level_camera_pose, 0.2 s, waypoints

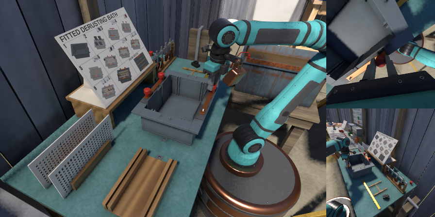R 213 481 714, 0 100 0, 75 0 66, 27. Base. Camera 639, 0 65 76, 100 0 0
R553620428500600500575500566027 B500500500

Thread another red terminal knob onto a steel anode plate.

R553621429500600500597500525000
